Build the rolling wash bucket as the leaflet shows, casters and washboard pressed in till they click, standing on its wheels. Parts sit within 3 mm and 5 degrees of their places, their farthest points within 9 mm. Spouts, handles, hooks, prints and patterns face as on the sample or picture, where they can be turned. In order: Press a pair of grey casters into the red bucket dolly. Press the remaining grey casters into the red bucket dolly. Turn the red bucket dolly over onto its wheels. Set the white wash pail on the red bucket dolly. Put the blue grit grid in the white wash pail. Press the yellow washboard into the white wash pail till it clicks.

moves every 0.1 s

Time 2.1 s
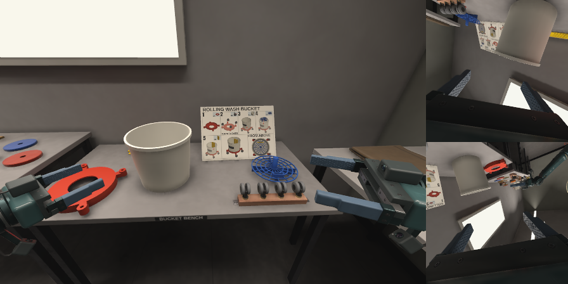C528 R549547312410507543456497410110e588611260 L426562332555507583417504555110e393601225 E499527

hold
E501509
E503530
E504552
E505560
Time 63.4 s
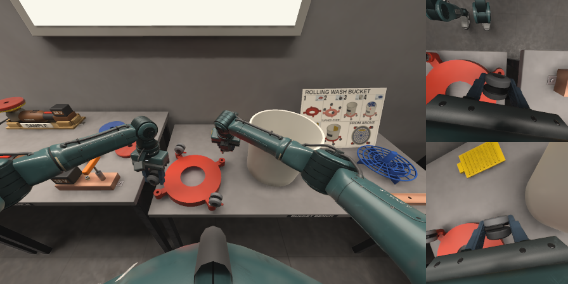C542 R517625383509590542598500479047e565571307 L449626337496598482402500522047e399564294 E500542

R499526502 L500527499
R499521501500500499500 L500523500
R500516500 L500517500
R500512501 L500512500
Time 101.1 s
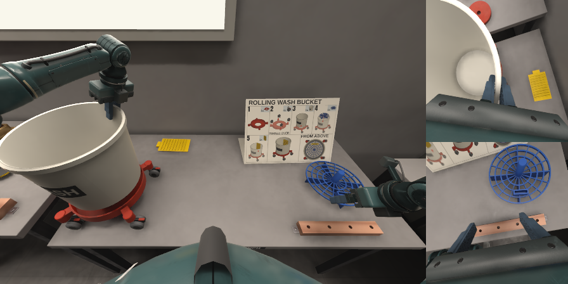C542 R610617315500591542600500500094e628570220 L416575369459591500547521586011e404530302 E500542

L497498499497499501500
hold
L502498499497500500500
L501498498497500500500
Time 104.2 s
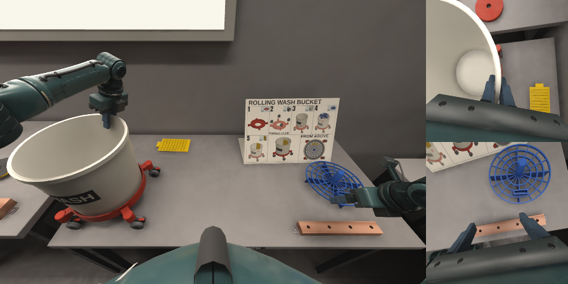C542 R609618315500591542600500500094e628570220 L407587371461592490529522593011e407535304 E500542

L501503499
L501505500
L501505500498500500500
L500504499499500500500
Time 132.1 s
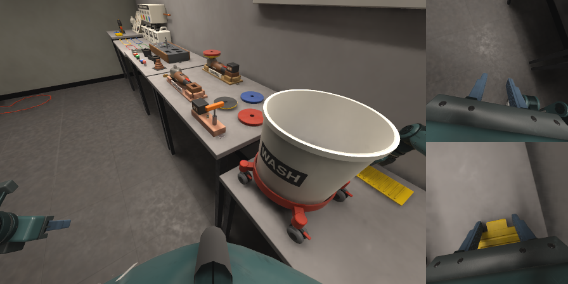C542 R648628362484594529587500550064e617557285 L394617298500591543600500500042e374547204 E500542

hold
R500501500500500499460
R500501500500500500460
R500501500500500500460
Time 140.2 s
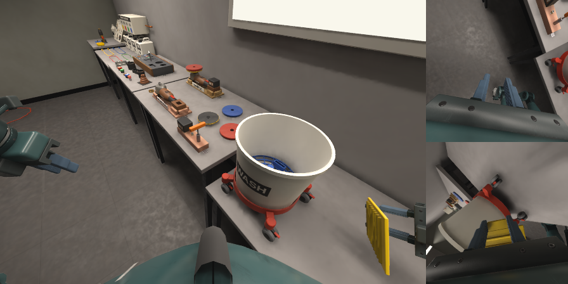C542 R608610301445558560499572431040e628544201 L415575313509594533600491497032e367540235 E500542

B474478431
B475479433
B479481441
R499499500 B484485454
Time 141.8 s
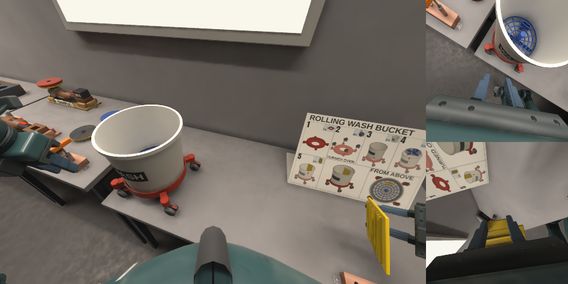C542 R608610301445557561499572431040e627544201 L415575313509594533600492497032e366540235 E500542

hold
hold
hold
hold
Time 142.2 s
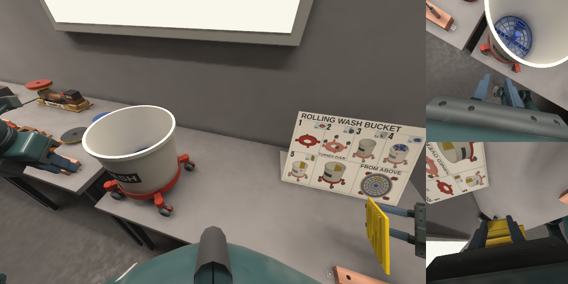C542 R608610301445558561499572431040e628544201 L415575313509594533600492497032e367540235 E500542

hold
hold
hold
R494500502498500501500 L506498502
R487500505495500503500 L514496504499500499500
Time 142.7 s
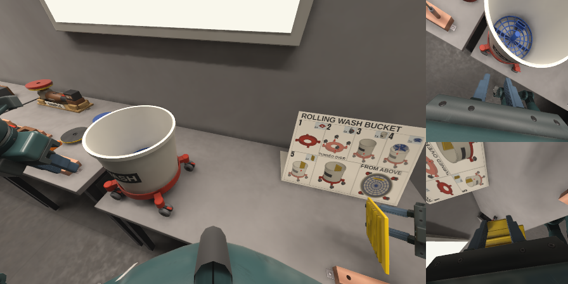C542 R607610301445558560498571430040e628544202 L416575313509594533600491498032e367540236 E500542

R476501509492500505500 L525493508497501498500
R467502512489500506500 L534490512496501497500
R456501514486500507500 L544487515495502496500
R450500516483500508500 L550485517495502495500
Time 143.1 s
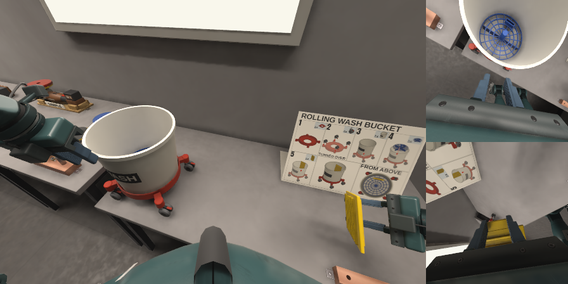C542 R594610306440562552493560420040e633539212 L429571317513595528599488497032e368533251 E500542

R447499517482501509500 L553483518495502495500e519472554
R447499516482501509500 L553483518495501495500e524473552
R448497515482500508500 L553483517495502495500e528476549
R448496515481500507500 L553484517494502495500e531479546
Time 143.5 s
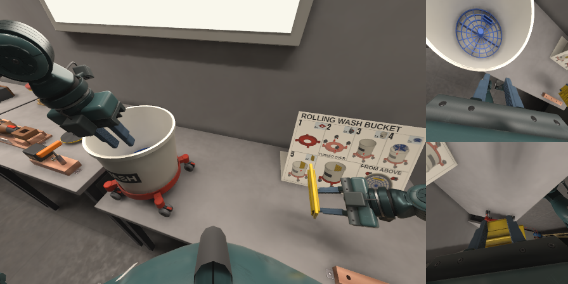C542 R575610312434565538487540409040e636539232 L448565324518596521598482496032e378522273 E500542

R448495515481501507500 L553484517495502495500e534480542
R448494515481501506500 L553483518495502495500e537482539
R449492514481500506500 L553483517495502495500
R449492514481500505500 L552484517495501495500
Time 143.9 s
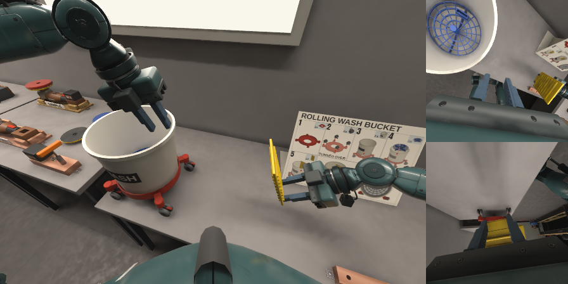C542 R550608319428567518484510402040e634543255 L473557332526596511597475495032e393514290 E500542

R449491514481500505500e480500557 L552484517495501495500
R450489514481500504500e476498555 L552483517495502496500
R456489512483500503500 L547485515495502496500
R463491510486500503500 L540488513496501496500
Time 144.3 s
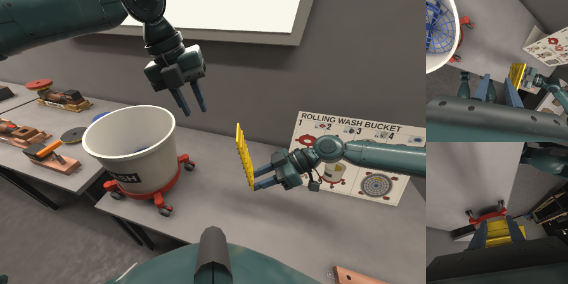C542 R530604325424565500484482403040e625543277 L494550338531595503595469495032e411511301 E500542

R473492508490500503500 L528491510498501497500
R482495505493500502500 L519493506499501498500
R491497502 L509497503
Le502497500
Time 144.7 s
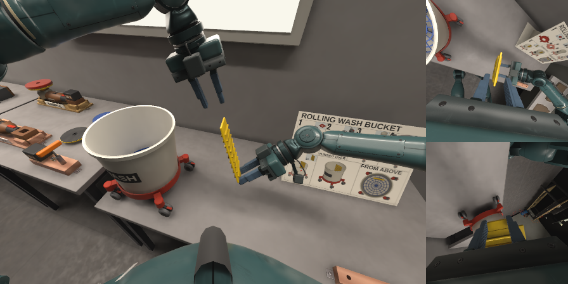C542 R521602327423563493485471406040e619544285 L503548341534594500594466495032e420510305 E500542

hold
hold
hold
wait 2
L499500499
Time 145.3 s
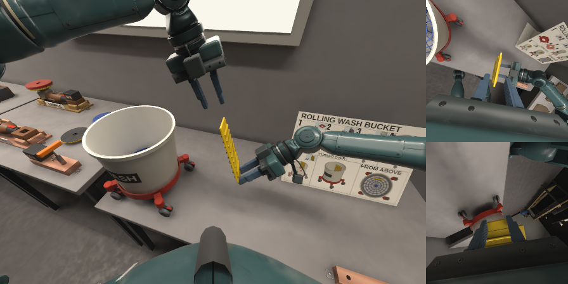C542 R521602327423563493485471405040e619544285 L503548341534594501594466495032e420510305 E500542

hold
hold
hold
L502504500
L505509499
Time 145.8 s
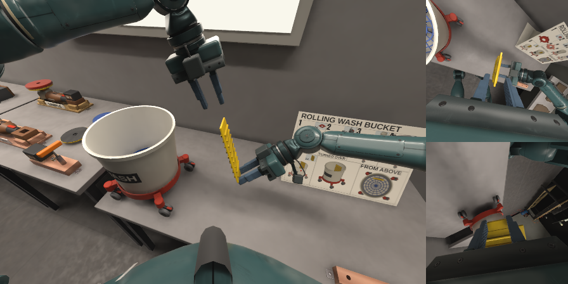C542 R521602327423563493485471405040e619544285 L503548341534594501594466495032e419510305 E500542

L508516498499499500500
L509520498
L509522499
L508521499
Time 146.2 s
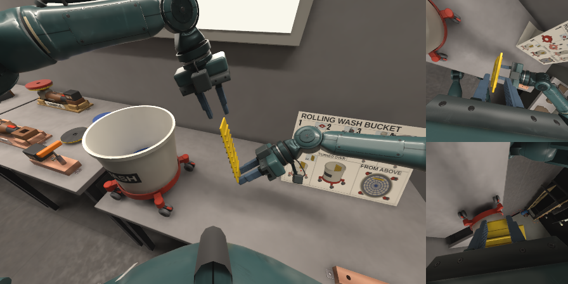C542 R521602327423563493485471405040e619544285 L506555341534594500594466496032e421513307 E500542

L508520500
L507518500e504505503
L505514500e503503502
L503509500e501503501
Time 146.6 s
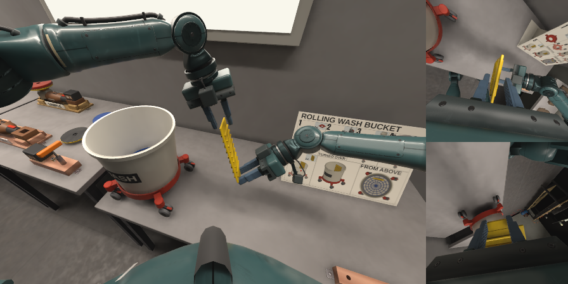C542 R521602327423563493485471405040e619544285 L509564340534594500594466496032e422516308 E500542

Le501503501
hold
hold
L500500500500500500468
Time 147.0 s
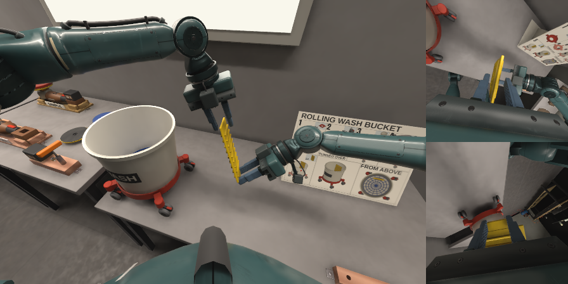C542 R521602327423563493485471405040e619544285 L510564341534594500594466496032e423517308 E500542

hold
hold
hold
hold
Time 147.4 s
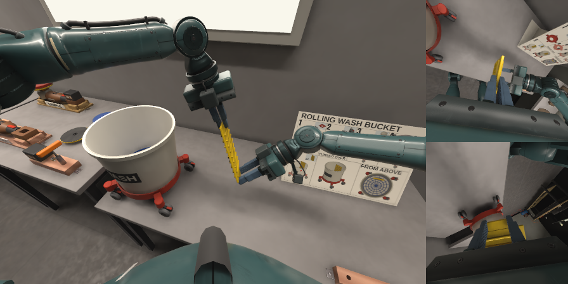C542 R521602327423563493485471405040e619544285 L510564341534594500594466496005e423517308 E500542

hold
hold
hold
R500500500500501500524
hold
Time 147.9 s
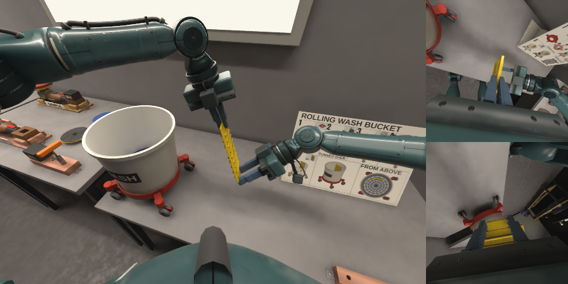C542 R521602327423563493485471406051e619544285 L510565341534594500594466496005e423517308 E500542

hold
hold
hold
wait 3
R504497500 L500498500
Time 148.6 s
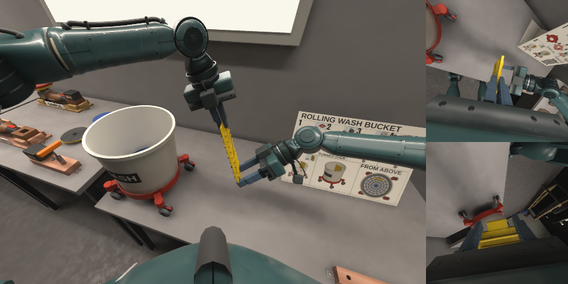C542 R521602327423563493484471406064e619544285 L510565341534594500594466496005e423517308 E500542

R509493501 L499496500
R516488501501499499500 L498493499
R522487501502498498500 L498489499500499500500
R527489499505496496500 L499481498500496501500
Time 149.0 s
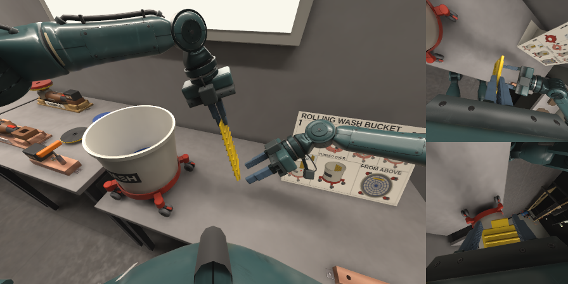C542 R529597328424565493485473405064e622542281 L509561340534594501594466497005e422516308 E500542

R530493497507494495500 L500473497500494503500
R531499496509492493500 L503464496500491504500e511474493
R531506495510490491500 L505458495500488504500e514469491
R530510493511488489500 L505454494500486505500e517468489
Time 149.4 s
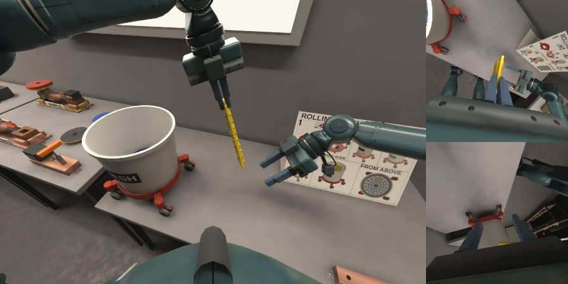C542 R542598326433574494495487401064e627540274 L510546339528596505595472511005e426506305 E500542

R529510493511487489500 L504454494501485505500e518470488
R529510493511487489500 L499459497501485505500e516473488
R530510494511487489500 L492466501501485505500
R530510494511487489500 L481477508501485506500
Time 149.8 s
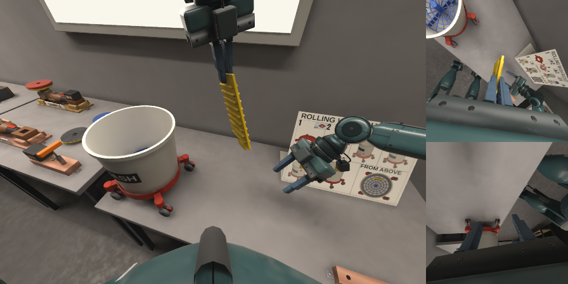C542 R554602323446584495513503401064e629539269 L509530338518598512593479531005e432495300 E500542

R529510494510487489500 L473486513500485506500
R529510494511488490500 L466493518500485505500
R530510495512488490500 L463497521500485505500
R530510495512488489500 L461499521500485506500e491497496
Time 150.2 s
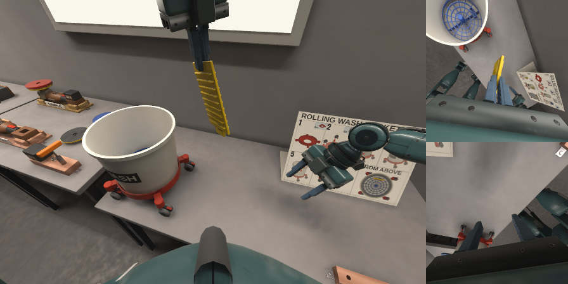C542 R567606321460592501532515407064e632539262 L495528346507599514585486550005e430493298 E500542

R530509495511488489500 L462500521500485506500e493497496
R529509495511487489500 L462499521501485506500
R530509495510487489500 L461499521502485506500
R529509495510488489500 L462499521502485506500
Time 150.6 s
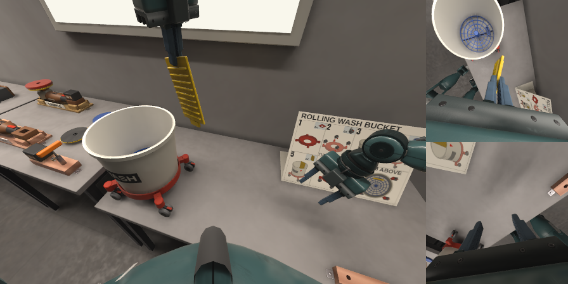C542 R579610319474596510551522417064e635539254 L479527355495599517573492567005e427492297 E500542

R530508495511488489500 L462499521501485506500
R529508495512488489500 L462500521500485506500
R529508496512487490500 L462500521500485505500e503501501
R529508496511487490500 L463500522501485505500
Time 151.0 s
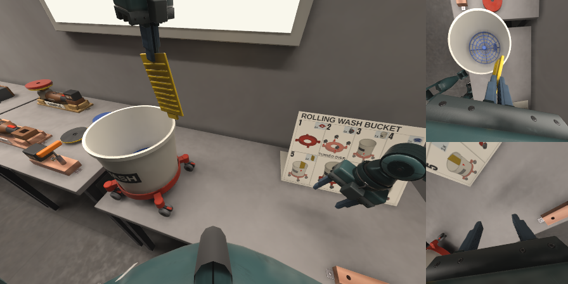C542 R591613317486596522569526432064e636540243 L463527364484598514557497582005e427493298 E500542

R529508496511488490500 L463498522501485506500
R529508496511488489500 L464500522501485506500
R529508496511488489500 L464500521501486506500
R526507496510489490500e498502475 L467500520501487506500
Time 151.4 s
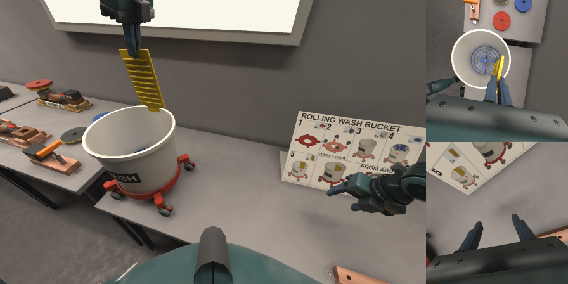C542 R602616315494594534582524447064e636540233 L450527372475596512541500591005e431496301 E500542

R522505497508491491500e497503480 L472499517501489505500
R516503498506494493500 L481500512501492504500
R510502499504496496500 L488500507501495503500
R505502498 L493500503
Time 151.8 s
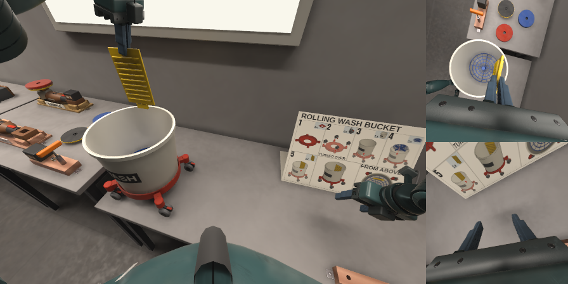C542 R609617314500591542589519459064e636541226 L440527377468594509529501596005e437500304 E500542

L498499501
hold
R500500500
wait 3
R499500500
hold
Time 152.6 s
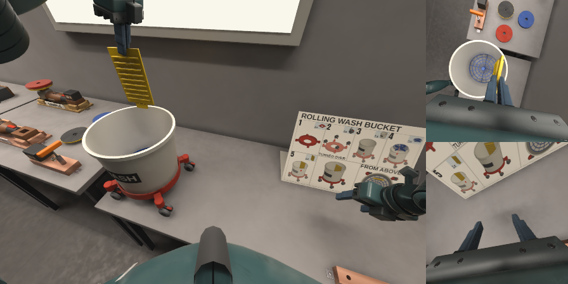C542 R609618314500591542589519458064e636541226 L440527377468594509529500596005e437500304 E500542

hold
hold
L500504500
L500509500
L500517501
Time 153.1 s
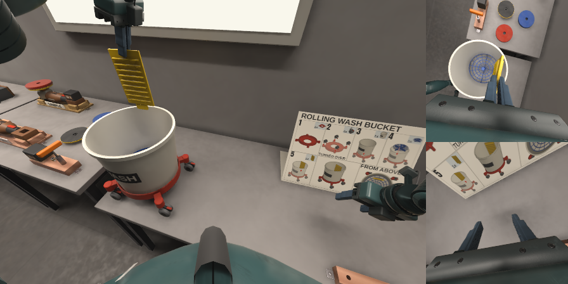C542 R609618314500591542589519459064e636541226 L440529377467594509529500596005e436500304 E500542

L500525502
L500533501501501501500e481505499
L500539501e480507499
L500542500e483510501
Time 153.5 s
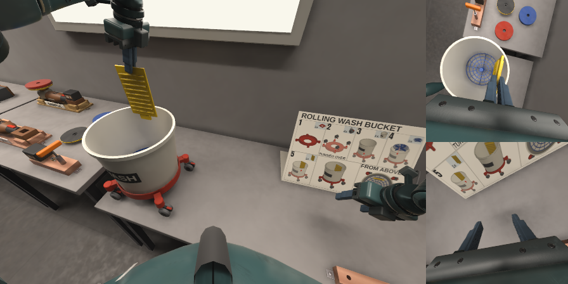C542 R609617314500591542589519459064e636541226 L440542378467594511530500595005e429502304 E500542

L500545500e486514504
L500546500e488515504
L500544500e490515504
L500541500e493515505
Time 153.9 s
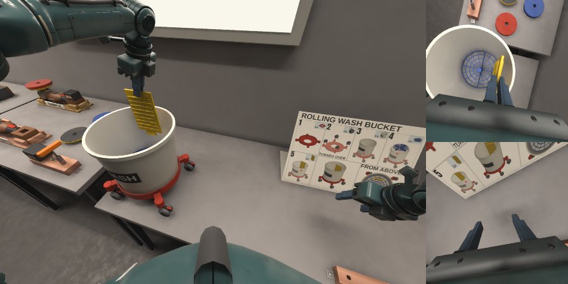C542 R609617314500591542589519459064e636541226 L440561378467594511530500595005e423508305 E500542

L500537499e494514504
L500530499e496512504
L500523500e498509503
L501515500
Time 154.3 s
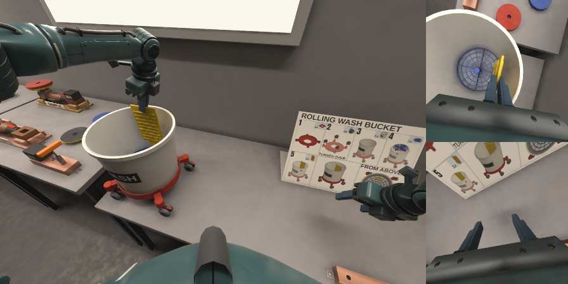C542 R609617314500591542589519459064e636541226 L440574378467594511530500595005e422514307 E500542

L501510500
L500504500
hold
hold
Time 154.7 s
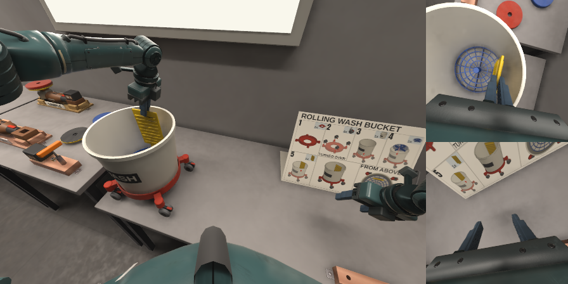C542 R609618314500591542589519459064e636541226 L440577378467594511530500595005e421515307 E500542

hold
L500501500
L500502500
L500504500
L500505500
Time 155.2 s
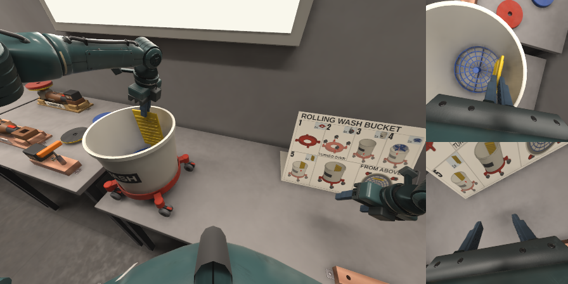C542 R609618314500591542589519459064e636541226 L440578378467594511530500595005e421515307 E500542

L500507500
L500507500
L500505500
L500503500
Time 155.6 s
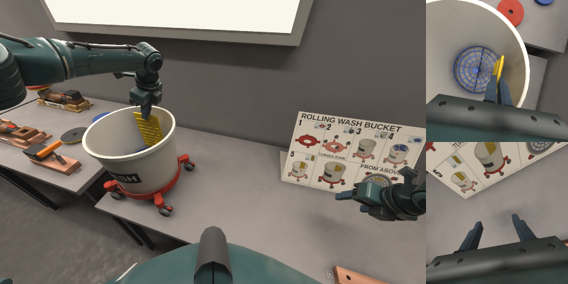C542 R609618314500591542589519459064e636541226 L440581378467594511530500595005e421517308 E500542

L500502499
hold
hold
hold
L501502500
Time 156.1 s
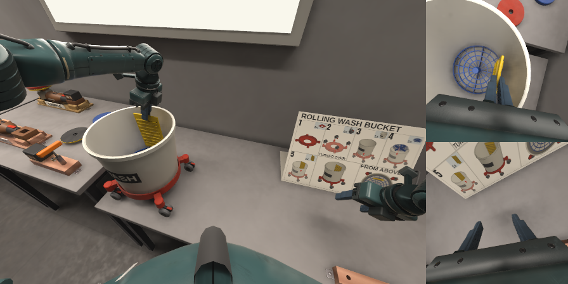C542 R609618314500591542589519459064e636541226 L440582378467594511530500595005e421517308 E500542

L501505500
L500510500
L500513500
L500514500
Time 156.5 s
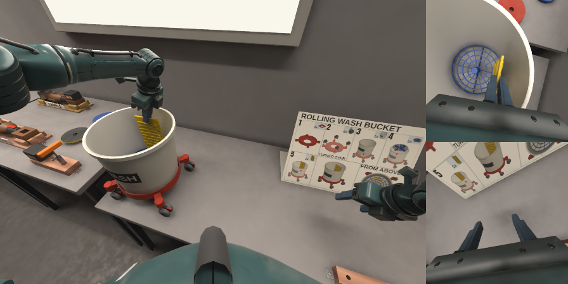C542 R609618314500591542589520459064e636541226 L440585378467594511530500595005e421519309 E500542

L500517500
R500500501500500499500 L499520500
L499523500
hold
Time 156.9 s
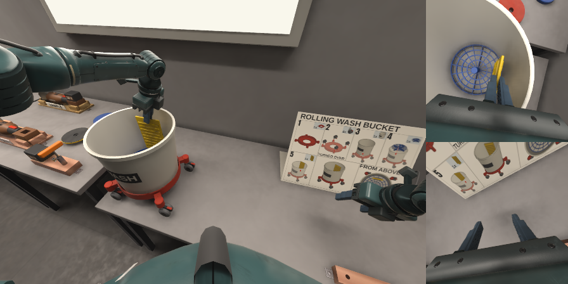C542 R609618315500590543589519459064e635541227 L440585379466593512530499595005e421519310 E500542

hold
hold
L499519500
L499516500
L499510500
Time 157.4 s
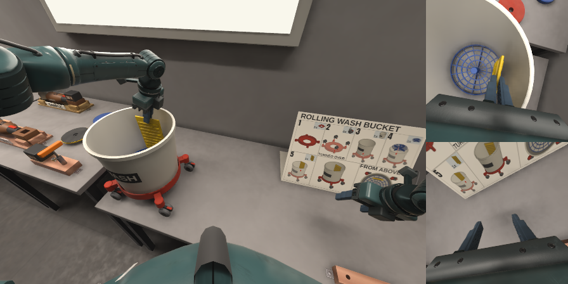C542 R609618315501590543589519459064e636541227 L440585379466593511530499595005e421519309 E500542

L499504499e500496499
L499500500e500496499
L499497500
hold
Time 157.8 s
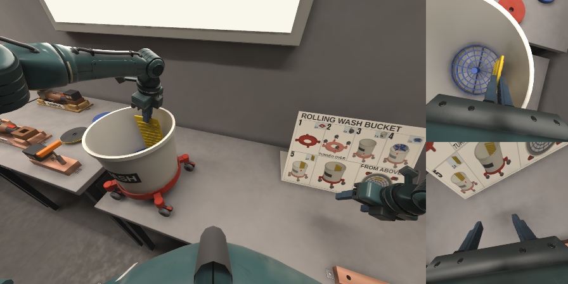C542 R609617314501591542589519459064e636541226 L440584378467594510530500595005e421518308 E500542

R500500500
hold
L500498500
hold
hold
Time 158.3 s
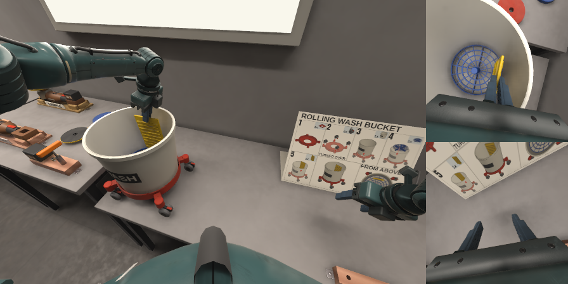C542 R609617314501591542589519459064e636541226 L440584378467594511530500595005e421518308 E500542

hold
L501499499
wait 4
L500500500
L500502500
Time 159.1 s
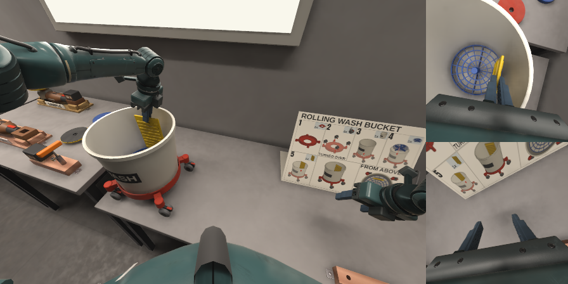C542 R609617314501591542589519459064e636541226 L440584378467594511530500595005e421518308 E500542

L500503500
hold
L501502499500500500527
L500502500
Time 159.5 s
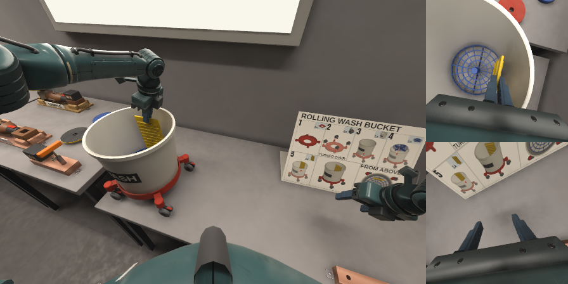C542 R609617314501591542589519459064e636541226 L440585378467594511530500595008e421518308 E500542

L500502500
hold
hold
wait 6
L500501500
